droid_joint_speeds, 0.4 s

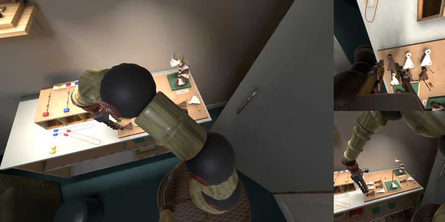R joints -47 25 27 83 -11 57 -32, 451 389 106, -2 -25 -97, 100 -8 0, 34. Torso joints 250. Camera 42 184 874, 49 -10 -86, -19 -98 0

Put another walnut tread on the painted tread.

[0.01, 0.14, 0.07, -0.04, -0.02, -0.16, 0.03, 0.74, 0.000]
